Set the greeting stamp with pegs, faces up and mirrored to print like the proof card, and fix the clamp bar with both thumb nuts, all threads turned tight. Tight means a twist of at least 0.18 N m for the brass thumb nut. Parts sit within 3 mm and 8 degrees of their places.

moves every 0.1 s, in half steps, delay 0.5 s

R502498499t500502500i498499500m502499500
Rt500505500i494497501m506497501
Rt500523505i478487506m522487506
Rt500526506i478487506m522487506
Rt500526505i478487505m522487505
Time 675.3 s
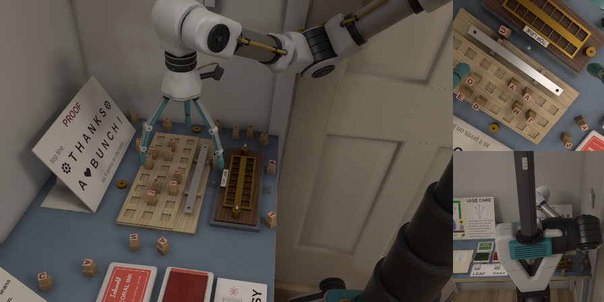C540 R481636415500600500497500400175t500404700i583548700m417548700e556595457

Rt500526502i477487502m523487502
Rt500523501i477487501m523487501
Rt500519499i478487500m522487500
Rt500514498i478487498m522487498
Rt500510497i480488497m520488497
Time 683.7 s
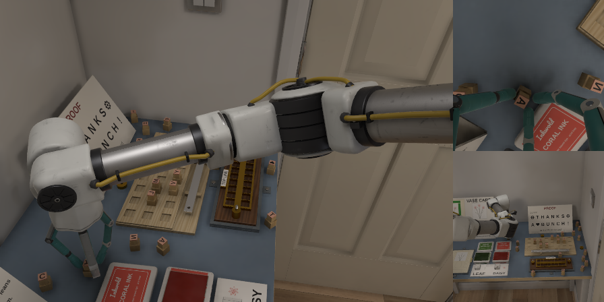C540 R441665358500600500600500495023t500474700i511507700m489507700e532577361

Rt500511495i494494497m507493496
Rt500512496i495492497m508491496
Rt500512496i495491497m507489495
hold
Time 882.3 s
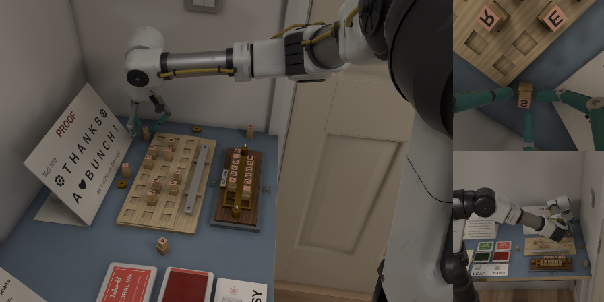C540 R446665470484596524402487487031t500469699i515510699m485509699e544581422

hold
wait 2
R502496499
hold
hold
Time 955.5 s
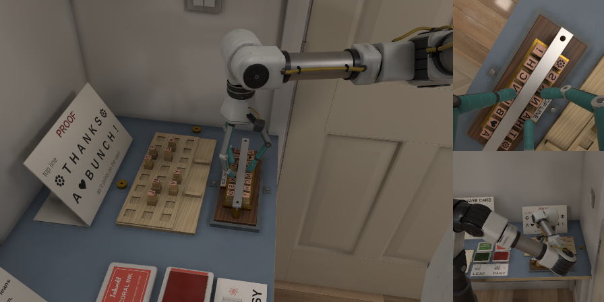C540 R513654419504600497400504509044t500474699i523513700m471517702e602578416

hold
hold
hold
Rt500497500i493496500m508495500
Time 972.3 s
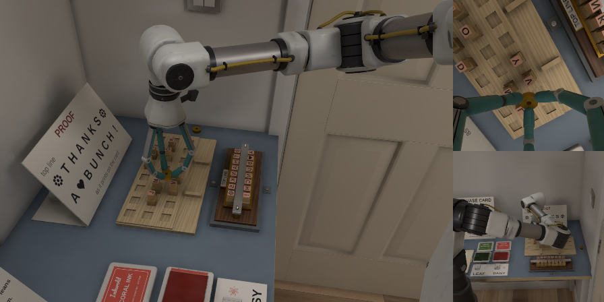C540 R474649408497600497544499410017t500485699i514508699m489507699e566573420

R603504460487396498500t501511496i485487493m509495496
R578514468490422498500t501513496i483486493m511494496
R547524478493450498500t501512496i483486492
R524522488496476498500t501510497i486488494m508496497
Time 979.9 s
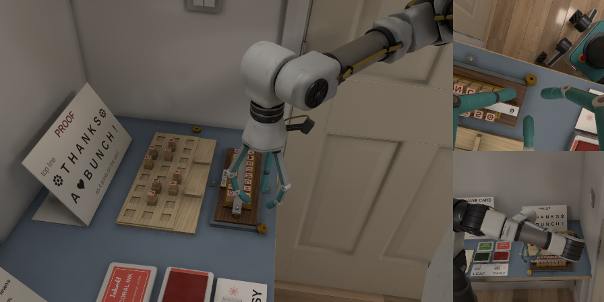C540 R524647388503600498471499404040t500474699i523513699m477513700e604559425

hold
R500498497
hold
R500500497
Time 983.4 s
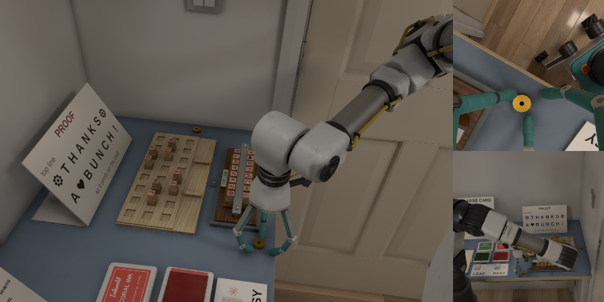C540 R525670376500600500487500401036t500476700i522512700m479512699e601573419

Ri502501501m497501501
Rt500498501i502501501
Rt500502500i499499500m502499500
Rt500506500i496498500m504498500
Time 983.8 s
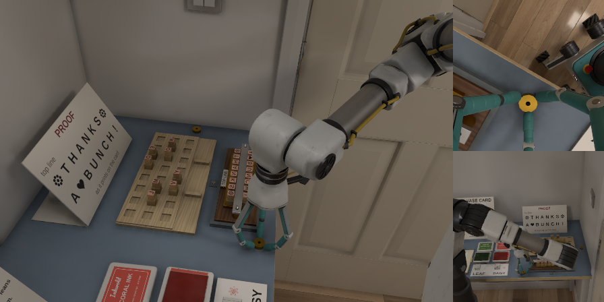C540 R524670378500600500487500401023t500482698i516509698m485509698e601572420

hold
R502498496t500506500i496497500m504498500
Rt500502499i499499499m501499499
Rt500507497i492495497m508495497
Rt500511495i486492494m514491494
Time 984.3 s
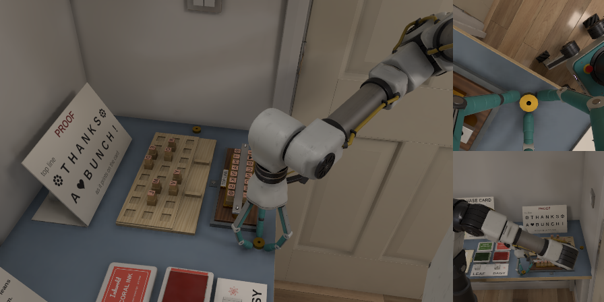C540 R524670378500600500487500401026t500482700i517510699m483510699e601572420

Rt500514495i482489493m518489493
R500498497
Ri483490494m518489493
hold
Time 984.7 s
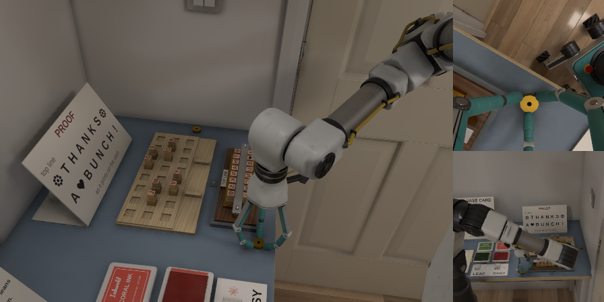C540 R524670378500600500487500401022t500485699i515509699m484509699e601572420

Ri484491494
hold
hold
R500478497
R500454497
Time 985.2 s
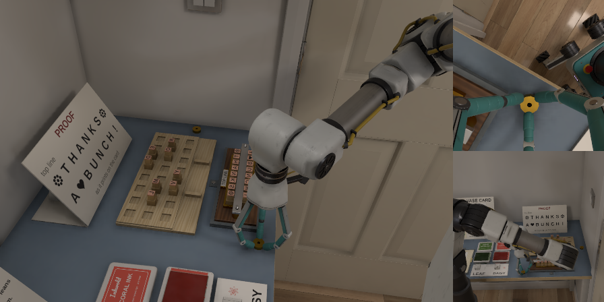C540 R524670378500600500487500401019t500486699i514508699m485509699e601572420

R500422497
R498406501
R489406515502490499500i483492494
R478422527500474497500
R472450532500444497500
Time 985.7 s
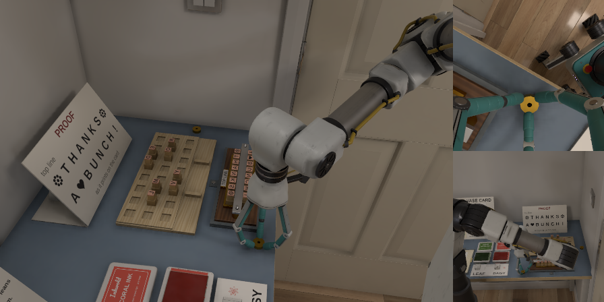C540 R524667378500600500487500401019t500486699i514508699m485509699e601571420

R473476530499416498500
R479492525499396498500
R481496521499390498500
R483496520499388498500
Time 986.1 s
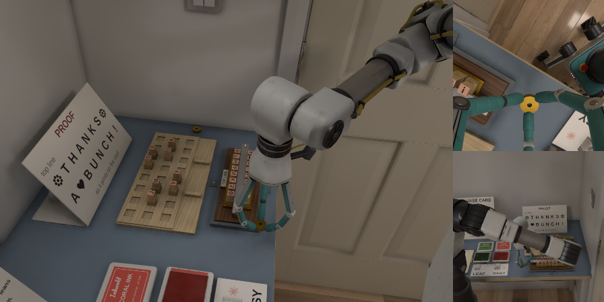C540 R523653380500600500490500400019t500486698i514509699m485509699e602566422

R483498517499388498500
R484498519499388498500
R484498519499390498500t500511497m519491493
R486502517499390498500e487480509
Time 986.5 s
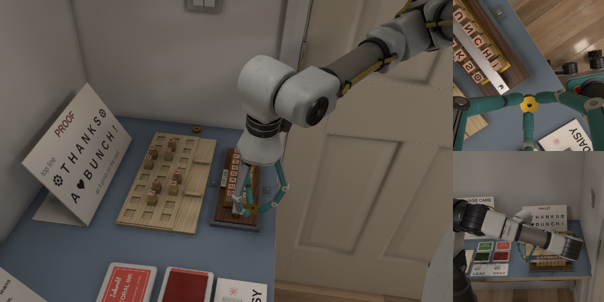C540 R518649386501600500547500412019t500486698i514509699m485509699e598561425

R486508517499394498500e488484508
R489518512499416498500
R492524506499442498500
R497518503500470500500
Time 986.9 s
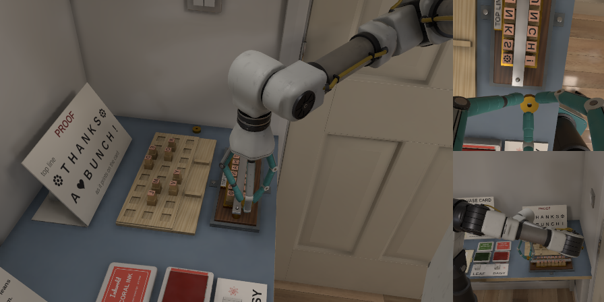C540 R516649389502600500589498454019t500486698i514509699m485509699e596560426

hold
R500502497
hold
R500498497
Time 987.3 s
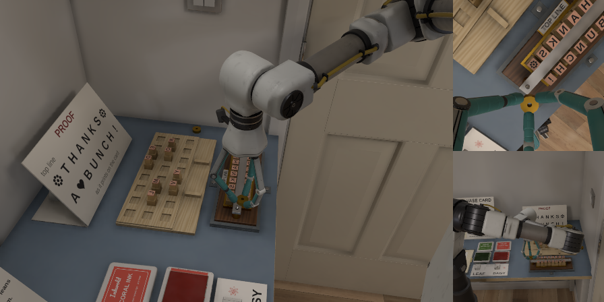C540 R513651392503600500599497511019t500486699i514509699m485509699e593558427

R499498498
R494504505498500501500
R489510509
R489516509
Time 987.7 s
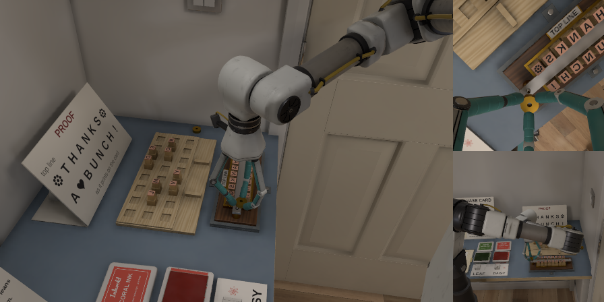C540 R513653393503600501598497519019t500486699i514509699m485509699e592559427

R494516505m519489492
R497516500
R500512497500500500500
R500508497m519490493
R500502497500504500500
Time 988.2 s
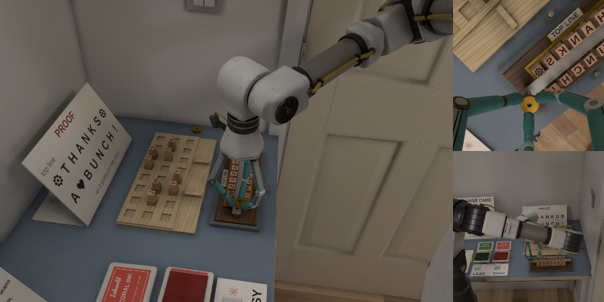C540 R512654394503600500598497519019t500486699i514509699m485509699e592559427

R502500499500522500500
R502498499500548500500
R503498500500584500500
R503496500500612500500
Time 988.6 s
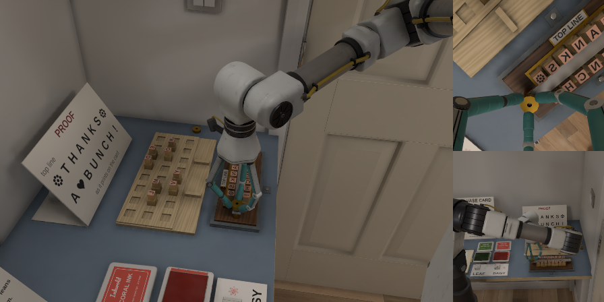C540 R511658394503600500598497519019t500486699i514509699m485509699e591561426

R503496500500628500500
R504498499500634500500
R504498499502636499500
R503498497502636499500
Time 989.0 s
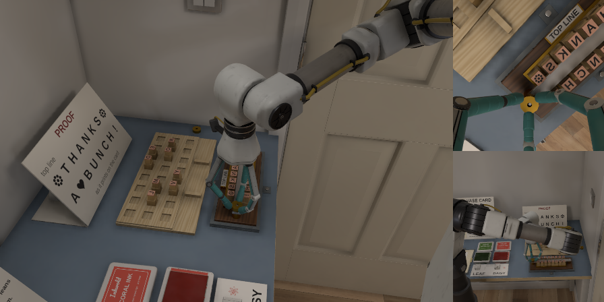C540 R511658394503600499600497502019t500486699i514509699m485509699e592561426

R503498497500636500500
R505498496500636500500
R505498496500636500500
R505498496500636500500e516506494
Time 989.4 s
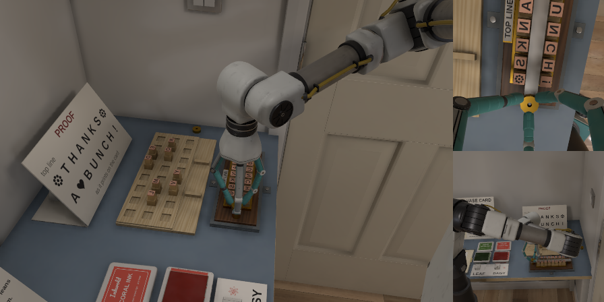C540 R512658395501600497573497432019t500486699i514509699m485509699e595563425

R502498496500636500500
R502498493500636500500
R502498493500636500500
R501498492500636500500
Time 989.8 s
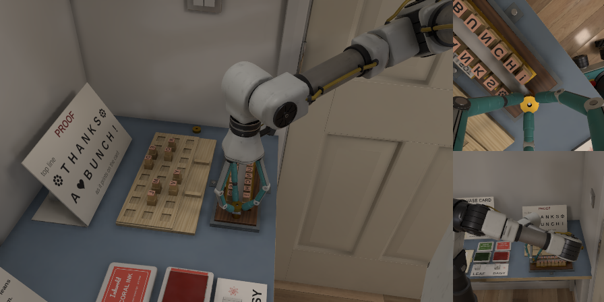C540 R512658395499600497510497401019t500486699i514509699m485509699e598565424

R500498494502636499500
R500498494502636499500
R499498496500636500500
R498498494500636500500
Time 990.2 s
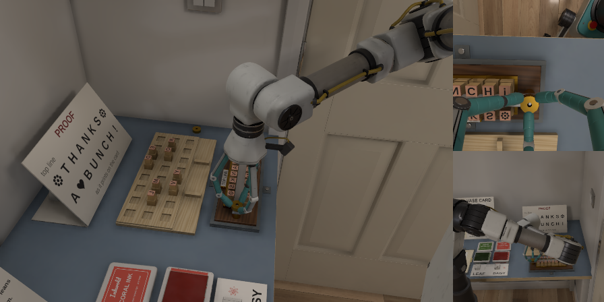C540 R512658395497600499426497433019t500486699i514509699m485509699e600568422

R498498494500636500500e501528483
R498498494502636499500
R497498497503636500500
R497498497503636500500
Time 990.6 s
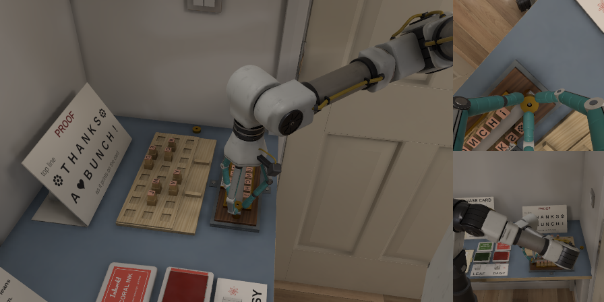C540 R512658394497600501400497499019t500486699i514509699m485509699e600572420

R497498497501636502500
R497498497500636500500e501536473
R497498500500636500500
R497496500502632499500
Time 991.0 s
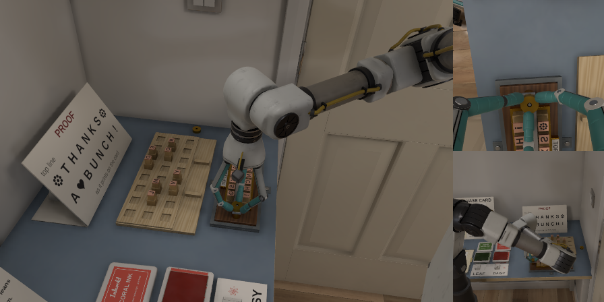C540 R512658394499600502432498573019t500486699i514509699m485509699e600578417

R497498500502612499500
R499498498503588500500
R499498498501552502500
hold
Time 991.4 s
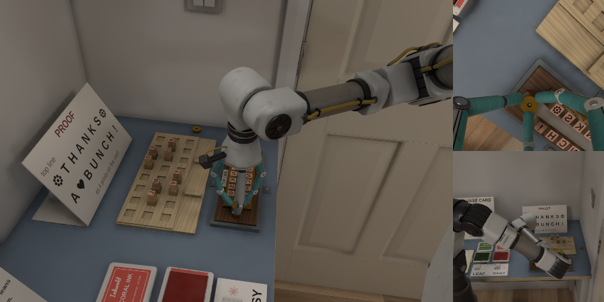C540 R512658394502600502518498598019t500486699i514509699m485509699e599587410

R500496497500506500500
hold
Rt499510497i483493494
Rt499508498i487494496m515493495
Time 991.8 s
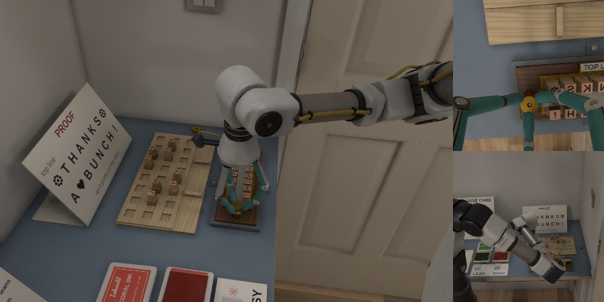C540 R511658394503600501571497571019t500486699i514509699m485509699e599593406

Rt500503500i496498499m505498499
Rt500499500i501500500m499500500
Rm499500500
Rt500498499i501501499m499501499
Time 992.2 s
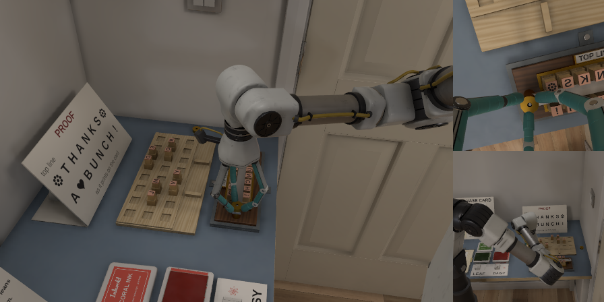C540 R511658394503600501578497563019t500486699i514509699m485509699e599594405

Rt500498500i502501500m498501500
Rt500497500i503502500m497502500
Rt500497500i502501500m498501500
Rt500497500m499500500
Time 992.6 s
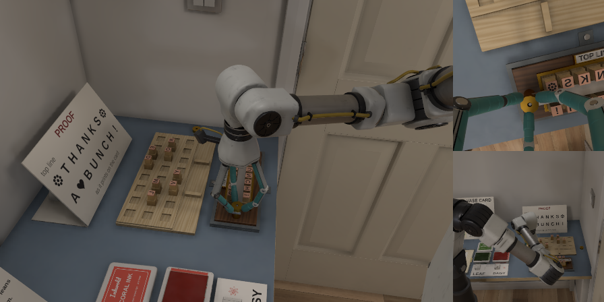C540 R511658394503600501578497563021t500485700i515510699m484510699e599594405

Rt500498500m501499500
R502498499500496500500
R502492499500476500500
R500488497500450500500i501500501e502470527
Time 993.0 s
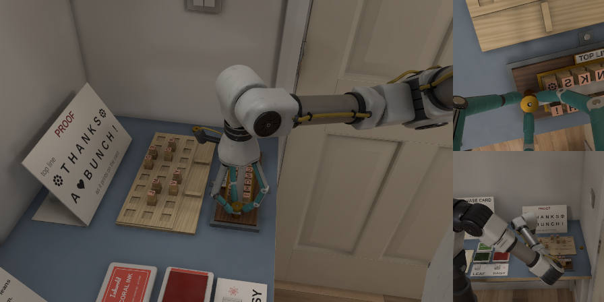C540 R511658394503600501578497563027t500482699i517511699m482511699e599594405

R499486498497414500500
R500488497496386498500t500499500
R500492497496368498500
R503494497496362498500m499500500
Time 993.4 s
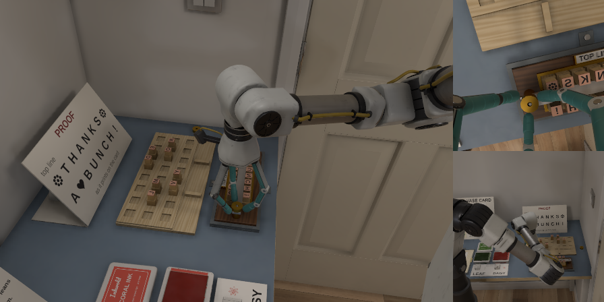C540 R511658394503600501575497566029t500479699i517511699m482511699e599593405

R502498496494360500500
R502498499494360500500
R502498499494358500500
R500498497497358500500
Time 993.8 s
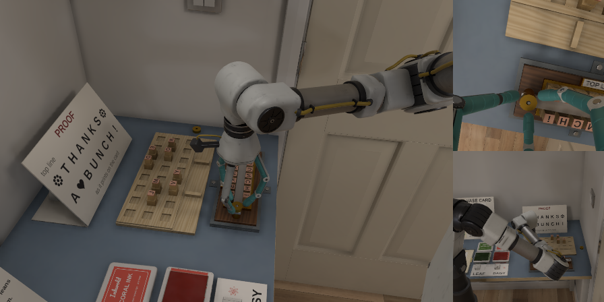C540 R511657394503600501533498594030t500479699i518511700m482511699e599588410

R500498497497360500500
R500498497497360500500
R503496497496360498500
R502496496496358498500
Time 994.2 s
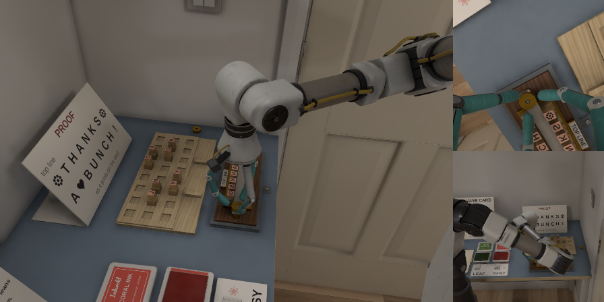C540 R511656394503600501442501581031t500478699i518511700m481511699e598580416

R502498496497358500500
R500498497497360500500
R502498499497360500500e499466517
R500496497497360500500
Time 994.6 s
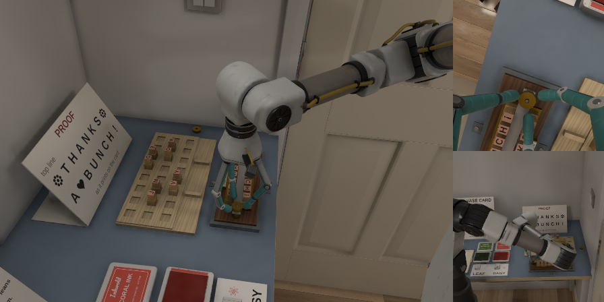C540 R511656394502600501400502509031t500478699i518511700m481511699e597574419

R502498499497360500500
R502498496497360500500
R502498496498358501500
R500496497498358501500
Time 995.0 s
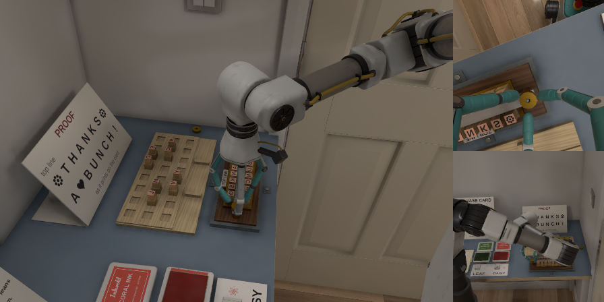C540 R511656394501600501421502439031t500478699i518511700m481511699e596571421

R502496499498358501500
R502498499500360500500
R500498497500360500500
R500498497500360500500
